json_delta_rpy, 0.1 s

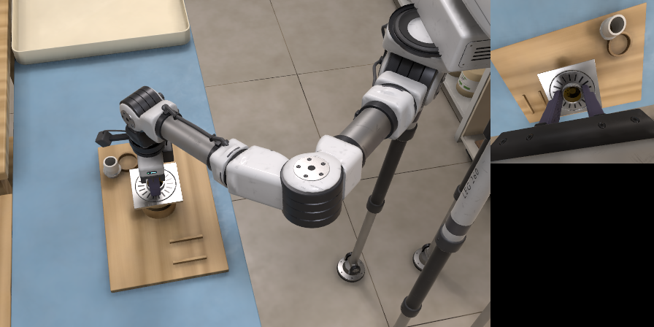R 735 -14 100, 0 0 -100, 0 -100 0, 38. Base. Camera 705 743 1156, -12 -59 -80, -98 18 2

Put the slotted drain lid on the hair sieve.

{"arm": {"position": {"x": -0.1, "y": 0.2, "z": 0.5}, "grip": 0.46}}
